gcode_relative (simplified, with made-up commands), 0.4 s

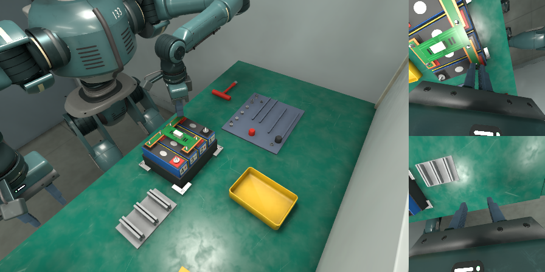R 400 -372 991, 0 0 -100, 8 -100 0, 46. L 347 50 936, -1 0 -100, -85 52 1, 9. Base. Camera 791 -312 1425, -47 49 -73, 76 65 -4

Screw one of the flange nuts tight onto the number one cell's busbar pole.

T2 G91 G1 X-0.4 Y-0.2 Z-8.0 A0.0 B0.0 C0.0 S0.2
